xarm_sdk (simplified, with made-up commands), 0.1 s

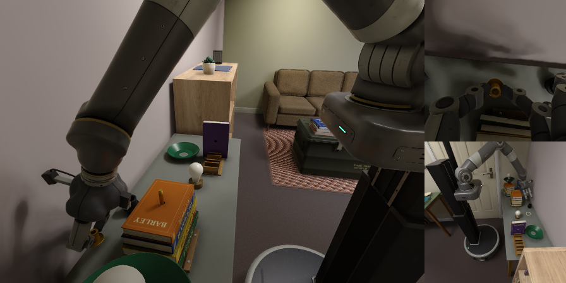R 699 263 105, 32 1 -95, 6 -100 1, 14, tips 0 -19 175, 30 108 171, 0 17 177, -30 101 175. Base. Camera 385 532 510, 13 -88 -46, -99 -16 2
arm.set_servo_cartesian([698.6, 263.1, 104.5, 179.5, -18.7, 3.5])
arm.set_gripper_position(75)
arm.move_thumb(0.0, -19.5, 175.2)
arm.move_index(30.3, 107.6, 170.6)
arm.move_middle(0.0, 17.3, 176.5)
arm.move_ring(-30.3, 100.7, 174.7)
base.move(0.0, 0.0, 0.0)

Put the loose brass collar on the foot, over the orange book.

arm.set_servo_cartesian([684.7, 252.9, 163.5, 177.3, -22.0, 8.3])
arm.set_gripper_position(0)
arm.move_thumb(0.0, -9.0, 170.3)
arm.move_index(30.3, 109.0, 170.3)
arm.move_middle(0.0, 0.4, 169.8)
arm.move_ring(-30.3, 107.3, 170.4)
